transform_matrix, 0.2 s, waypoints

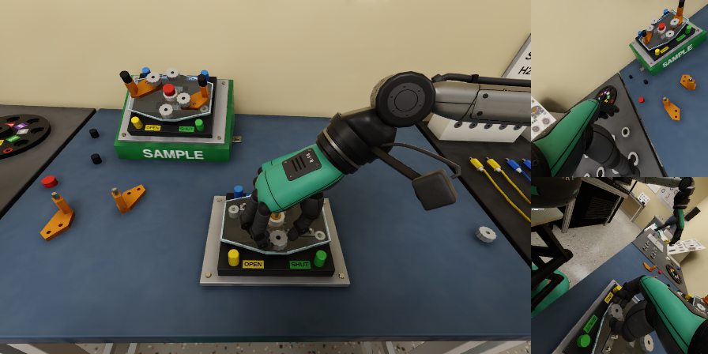R 366 -114 73, 0 3 -100, 6 100 3, 24, tips 14 27 124, 24 66 125, 6 66 125, -10 42 56, -22 41 51. L 496 346 154, 0 0 -100, -99 17 0, 96, tips 15 12 123, 21 -106 124, 4 -106 125, -13 -107 122, -28 -104 102. Base. Head -16 32. Camera 175 -24 380, 69 -23 -68, -26 -96 6
right matrix: -0.998 0.063 0.001 0.366 0.063 0.998 0.027 -0.114 0.000 0.027 -1.000 0.073; gripper: 0.024; thumb: 0.014 0.027 0.124; index: 0.024 0.066 0.125; middle: 0.006 0.066 0.125; ring: -0.010 0.042 0.056; little: -0.022 0.041 0.051
left matrix: -0.168 -0.986 0.000 0.496 -0.986 0.168 0.002 0.346 -0.002 0.000 -1.000 0.154; gripper: 0.096; thumb: 0.015 0.012 0.123; index: 0.021 -0.106 0.124; middle: 0.004 -0.106 0.125; ring: -0.013 -0.107 0.122; little: -0.028 -0.104 0.102
base: 0.000 0.000 0.000
head: -0.273 0.557

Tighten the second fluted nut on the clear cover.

right matrix: -0.898 -0.439 -0.012 0.366 -0.439 0.898 0.025 -0.113 0.000 0.028 -1.000 0.073; gripper: 0.029; thumb: 0.014 0.025 0.124; index: 0.024 0.068 0.125; middle: 0.006 0.067 0.125; little: -0.021 0.041 0.052
left matrix: -0.167 -0.986 0.002 0.497 -0.986 0.167 0.000 0.346 -0.001 -0.002 -1.000 0.155; middle: 0.004 -0.107 0.125
head: -0.275 0.556
